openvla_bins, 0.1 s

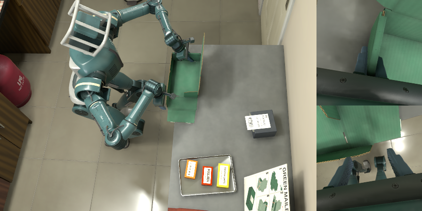R 33 -24 1884, 28 31 91, -11 95 -29, 70. L 194 -270 2070, 59 41 70, -12 90 -43, 9. Base. Camera 2591, -12 -44 -89

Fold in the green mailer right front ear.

132 136 140 128 123 130 163 128 128 128 128 128 128 12 128 128 128
